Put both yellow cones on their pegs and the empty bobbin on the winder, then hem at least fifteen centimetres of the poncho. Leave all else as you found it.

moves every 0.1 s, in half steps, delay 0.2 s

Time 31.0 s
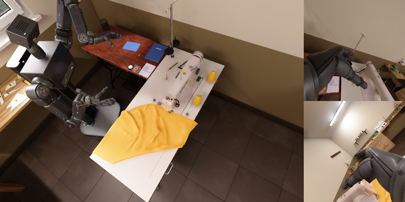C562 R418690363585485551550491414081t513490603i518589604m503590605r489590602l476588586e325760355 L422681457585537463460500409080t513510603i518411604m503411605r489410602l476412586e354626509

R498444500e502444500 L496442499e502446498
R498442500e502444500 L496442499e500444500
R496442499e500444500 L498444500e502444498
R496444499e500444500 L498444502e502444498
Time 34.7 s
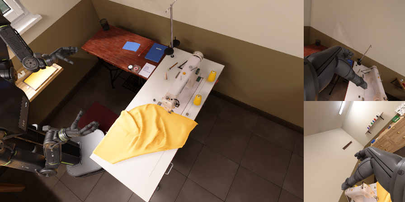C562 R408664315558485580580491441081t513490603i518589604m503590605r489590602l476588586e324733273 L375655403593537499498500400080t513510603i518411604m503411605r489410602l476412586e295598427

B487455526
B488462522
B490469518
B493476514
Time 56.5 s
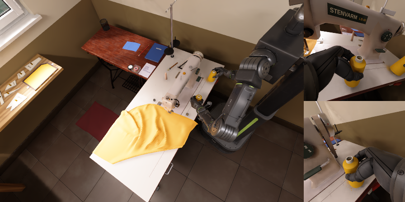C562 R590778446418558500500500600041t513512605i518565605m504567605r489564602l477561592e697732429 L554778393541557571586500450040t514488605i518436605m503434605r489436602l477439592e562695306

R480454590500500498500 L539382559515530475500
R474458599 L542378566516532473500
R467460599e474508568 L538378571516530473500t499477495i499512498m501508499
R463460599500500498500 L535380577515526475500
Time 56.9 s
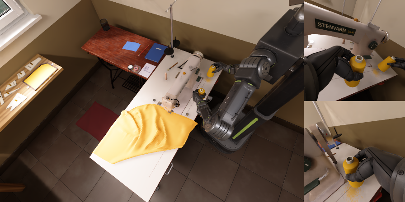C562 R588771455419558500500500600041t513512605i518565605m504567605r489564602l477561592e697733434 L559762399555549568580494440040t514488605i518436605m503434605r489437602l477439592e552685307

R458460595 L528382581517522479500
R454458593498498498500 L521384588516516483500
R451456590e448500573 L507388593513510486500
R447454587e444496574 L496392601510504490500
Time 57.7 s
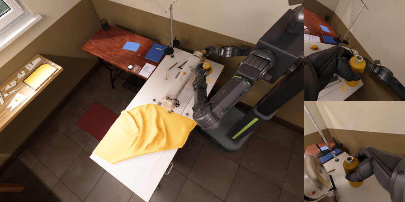C562 R571757487420560499499501600041t513512605i518565605m504567605r489564602l477561592e680734459 L564723429575525561565490424041t512488604i518435605m504434606r489436602l477439592e539681319

R431444567e425478558 L431456618496480511500
R429442565500498498500 L424468619493478513500
R428442563 L419480618491478514500
R428442561 L417490618491476516500
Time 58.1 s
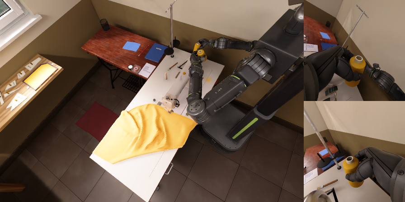C562 R561750497421561498498501600041t513512605i518565605m504567605r489564602l477561592e671732466 L555715446570529566570493429041t512488604i518435605m504434606r489436602l477439592e535687328

R427442558500498500500 L415500615489476516500
R427442558e417456544 L413508615487476516500e484530615
R425444558500498500500 L412516613487478516500
R424446560500498500500 L412520613487480516500
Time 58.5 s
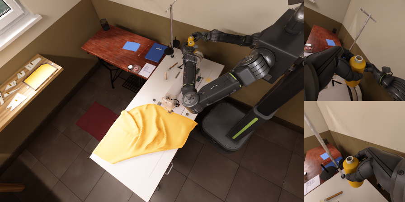C562 R549741507421562498497501600041t513512605i518565605m504567605r489564602l477561592e658727473 L541713465559537572579495438041t512488604i518435605m504434606r489436602l477439592e531694344

R426450560 L410528610485480515500
R428454561500498502500 L413532607485482515500t502477495m500509498r501503500
R435462556502498502500 L416536603485482513500
R440470553 L421540596485484513500e513484625
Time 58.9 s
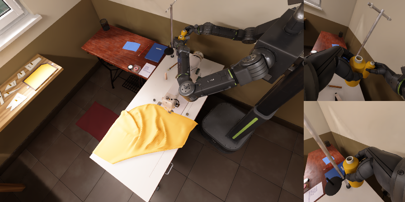C562 R536733517421562496496501600041t513512605i518565605m504567605r489564602l477561592e645719479 L526716484547547574585497448041t512488604i518435605m504434606r489436602l477439592e529696363

R452480545502498502500 L432540584485486511500
R461488541 L443538570488490510500
R476498530 L459534551491492506500
R486504520 L473528533
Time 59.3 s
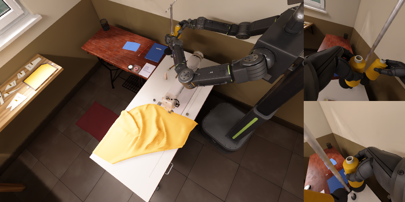C562 R525728526421561496495501600041t513512605i518565605m504567605r489564602l477561592e633709482 L512723500538556574589499455040t513488604i518435605m503434606r490436602l477439592e530694383

R494504509 L486520518
hold
L500504500
hold
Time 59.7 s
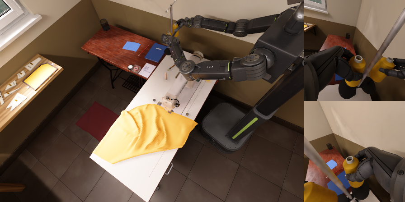C562 R521728530421561495494501600041t513512605i518565605m504567605r489564602l477561592e628705482 L506728507534560573591499458040t513488604i518435605m503434606r490436602l477439592e533692393

hold
Ri498487497m500492498r502497500
hold
hold
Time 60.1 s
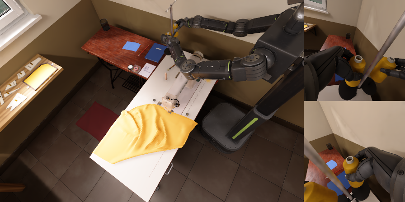C562 R521728531421561496495500600041t513512605i518565605m504567605r489564602l477561592e628705482 L505728507534560573591500458040t513488604i518435605m503434606r490436602l477439592e533692394

R505496497 L507498495
L507496493
hold
hold
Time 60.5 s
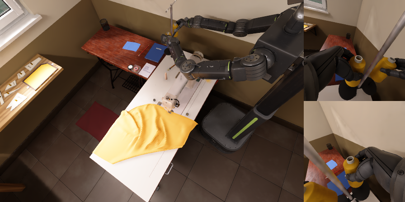C562 R521728531421561496495500600041t513512605i517565605m503566605r491564602l477561592e628705482 L505728507534560573591500458040t513488604i518435605m503434606r490436602l477439592e533692393

hold
R504498499503500495500 L504500501497500505500
R504502501504500491500 L502502502492500509500
R502510500504500491500 L502510502
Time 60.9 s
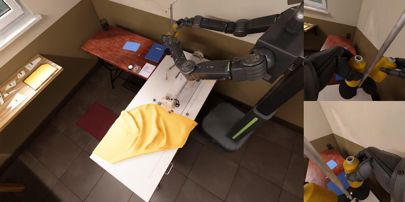C562 R521728530421561496495500600041t513512605i517565605m503566605r491564602l477561592e628705482 L505728507534560573591500458040t513488604i518435605m503434606r490436602l477439592e533693393

R502522498 L502522498
R502540498 L503540496
R505554497 L505554497
R504566499 L504564499
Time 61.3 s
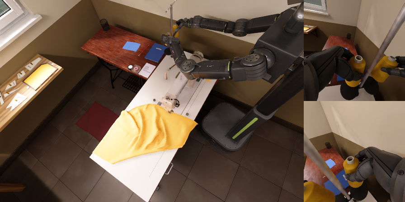C562 R521731531424564497495499600041t513512605i517565605m503566605r491564602l477561592e627704481 L505731507532564570591501458040t513488604i518435605m503434606r490436602l477439592e534693395

R504570499e481488492 L504568499
R505562497e478484498 L505564497
R506552499e478478498 L505552497
R506536499e478480496 L505536497
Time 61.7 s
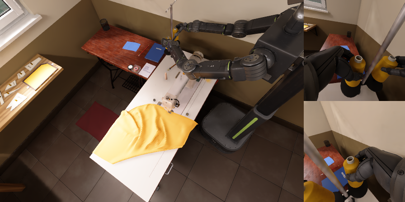C562 R521740531424564497495499600041t513512605i517565605m503566605r491564602l477561592e625704479 L505740507532564570591501458040t513488604i518435605m503434606r490436602l477439592e537696397

R504522499e480480496 L505524497
R505510497e484486497
hold
Ri500488498r499497500
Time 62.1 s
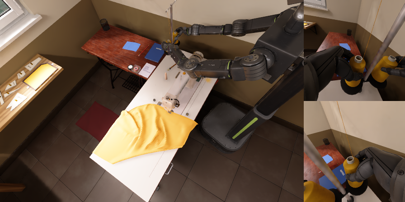C562 R521748531424564497495499600041t513512605i517565605m503566605r491564602l477561592e623702479 L505748508532564570591501458040t513488604i518435605m503434606r490436602l477439592e540698401

hold
hold
Lt499477495r501504499
R505498497t500518497i500491499m500494499 Lt499482497i499509498m500507498r500503499
Rt500506500i500497500m500498500r500499500 Lt500494500i500503500m500502500r500501500
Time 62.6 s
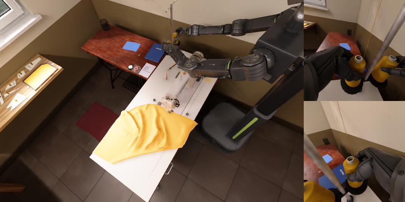C562 R521748531424565497495499600041t513512605i517565605m503566605r489564602l477561592e622701479 L505749508532564570591501458040t514488605i518435605m503434606r490437602l477439592e540697401

Rt500499500i500501500m500501500r500501500l500501500 Lt500501500i500499500m500499500r500499500l500499500
Rt500499500i500501500m500501500r500502500l500502500 Lt500501500i500498500m500498500r500498500l500498500
Rt500499500i500502500m500502500r500503500l500503500 L505498497t500501500i500498500m500498500r500497500l500497500
Rt500498500i500502500m500503500r500503500l500503500 Lt500502500i500498500m500497500r500497500l500497500
Rt500494500i500506500m500506500r500507500l500507500 Lt500505500i500495500m500495500r500493500l500493500
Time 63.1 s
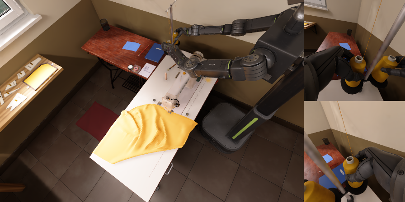C562 R521749531424565497495499600045t513510605i517567605m503568606r489565602l477563592e622701479 L505749507532564570591501458045t514491605i518434605m503433606r490435602l477438592e540697401

Rr500507500l500511500 Li500494500m500495500r500492500l500490500
Rt499497500m500503500 Lt499503500
Lr500497500
R509496498500498500500t499497500i500504500m500503500r500504500l500504499 L505496495t499502500i500497500m500497500r500497500l500496499
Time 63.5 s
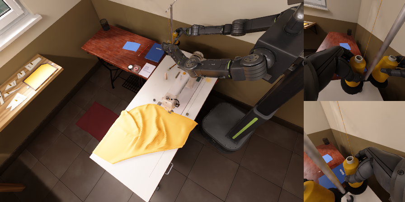C562 R521749531424565497495499600055t513505605i517572605m503573606r489572602l477573592e622701479 L505749508532564570591501458054t514495605i518428605m503428606r490428602l477429592e540697401

R531498498499496506500t500496500i500505500m500504500r500505500l500504498 L503488486t500504500i500495500m500495500r500495500l500494498
R558504496498494512500 L497478475
R584532487496492522500 L494466462500502502500l500497499
R599562477496488532500 L493456454500506502500
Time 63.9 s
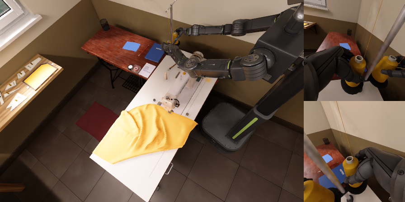C562 R523749531423564496494499600062t513502605i517576605m503576606r489577602l477577591e628706481 L504748507532564570591501458061t513497605i518424606m503424606r489423602l477423591e539698399

R607584467497486536500l499503499 L495450446498510502500e454468437
R611588457499486536500 L498448440497516504500e450454437
R614580450502488531500 L502448439495520503500
R621570445505492526500 L506450440495524505500
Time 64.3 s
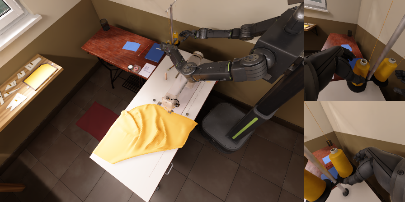C562 R535756528415553490489500599064t513501605i517578605m503577606r489578602l478577591e643717481 L503743501532564569590502456064t513499605i518422605m503422606r489422602l477421590e534696391

R630554443510496520500 L512452443493526505500
R634538442513498517500 L515456448493526505500
R637520440516500511500 L517460455495526505500
R635506440517502508500 L518466461495524503500
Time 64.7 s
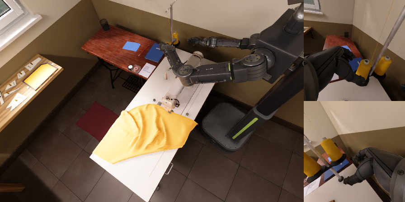C562 R556768519409538487483495598064t513501605i517578605m503577606r489578602l477579590e664732464 L503734490539568562583503444064t513499605i518422605m503422606r489422602l477421590e526686379

R635494438516504503500 L515470466495522503500
R633486438516506499500 L514474472495520503500
R633476438517508497500 L513478476497518504500
R631470437517508495500 L512482480497514504500
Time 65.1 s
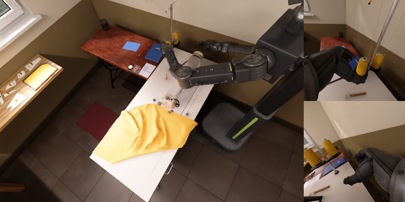C562 R575769511407536490484487598064t513501605i517578605m503577606r489578602l477579590e678735452 L505729484545570556576503435064t513499605i518422605m503422606r489422602l477421590e524683374

R629464439518508493500 L509484484498512502500
R629460439518510491500 L507488487498508502500
R629458439518510491500 L504492491
R627458438517510489500
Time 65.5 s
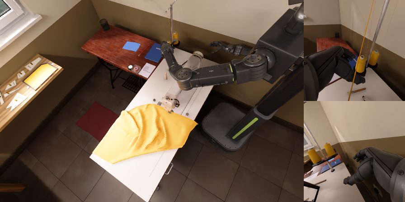C562 R596765501408539498488478597064t513501605i517578605m503577606r489578602l477579590e696733436 L507726481548572550570503429064t513499605i518422605m503422606r489422602l477421590e523682371

R627458438515510489500e565436385 L503496496500502500500
R627458440513510488500e553428382 L502498498
R627462440513510488500e543422382
R624466442511510488500e531416390
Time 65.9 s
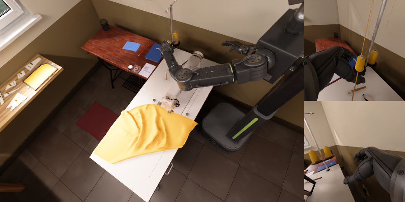C562 R620758491411545508492469595064t513501605i517578605m503577606r489578602l477579590e712722414 L507726480549572549568503427064t513499605i518422605m503422606r489422602l477421590e523682371

R613476448506508489500e520422404
R599484453504506491500e510430420
R579494463501504494500e506446442
R561498472501504496500
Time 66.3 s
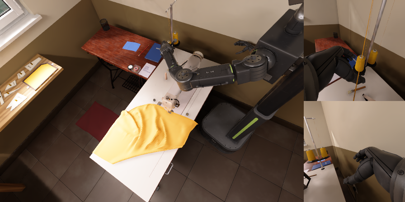C562 R639752482415551515495464593064t513501605i517578605m503577606r489578602l477579590e717709398 L507726480550572548568503427064t513499605i518422605m503422606r489422602l477421590e523682371

R538500483
R522502490
hold
hold
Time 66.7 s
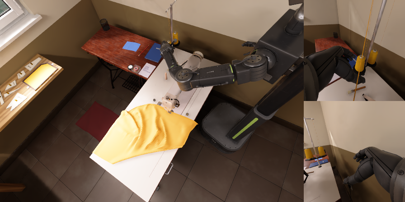C562 R648752478417553517496464593064t513501605i517578605m503577606r489578602l477579590e717704392 L507726480550572548568503427064t513499605i518422605m503422606r489422602l477421590e523682371

hold
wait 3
R500500500 L502498500
hold
hold
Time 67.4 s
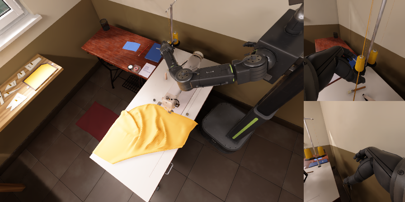C562 R649752478417553517496464593064t513501605i517578605m503577606r489578602l477579590e717704392 L507726480549572548568503427064t513499605i518422605m503422606r489422602l477421590e523682371

hold
R502500498
Lt499501500i499498500m500505499r500501500
Lt500505500i498494500m500520492r500514498l501507502
Lt500509499i496491499m501537475r501537483l503528500
Lt500510498i496491498m502535462r502541466l506545483
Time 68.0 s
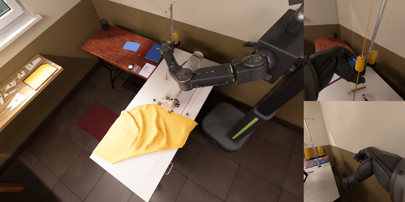C562 R649753478417553517496464593064t513501605i517578605m503577606r489578602l477579590e717704392 L507726480549572548568503427063t513501605i517420606m503429604r489425602l477422591e523682371

Lr502529457l504539463
Lt500504499l502519461
Lm500502494l500503475
Lm500500495
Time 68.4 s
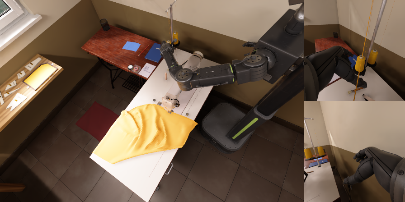C562 R649753478417553517496464593064t513501605i517578605m503577606r489578602l477579590e717704392 L507726480549572548568503427059t513509603i513411604m505463568r491466564l482468567e523682371

Lr500500498l500499497
Lr500500499l501500499
B499505501
B497515504
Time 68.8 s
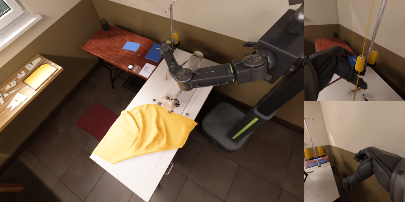C562 R649753478417553517496464593064t513501605i517578605m503577606r489578602l477579590e717704392 L507726480549572548568503427061t513511603i513411604m505463562r492466556l482467551e523682371

L499498496l500500499 B494526507
B492536510
B490545512
B488553513
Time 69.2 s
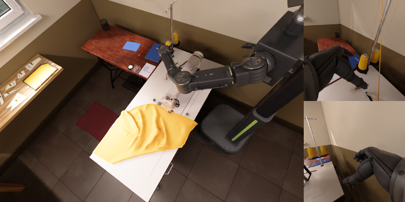C562 R644753472416553515495464593064t513501605i517578605m503577606r489578602l477579590e713704388 L503726473549573549569503428061t513511603i513411604m505463562r492466556l482468550e520682365

B487558515
B486561516
B486563517
B486563516
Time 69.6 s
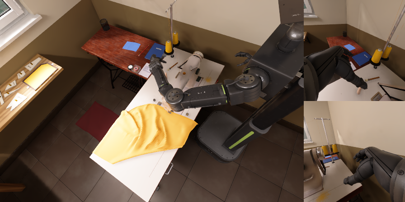C562 R625753449416553511490464593064t513501605i517578605m503577606r489578602l477579590e698704368 L484726442546572551572503431061t513511603i513411604m505463562r492466556l482468550e506682335

B486561516
B487556515
B488550513
B490542511
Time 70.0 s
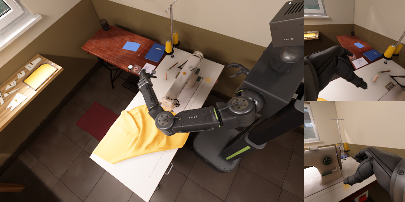C562 R609752428416553508486464592064t513501605i517578605m503577606r489578602l477579590e687704352 L468726415544572553575503434061t513511603i513411604m505463562r492466556l482468550e497682312

B493534509
B495524506
B497513503
hold
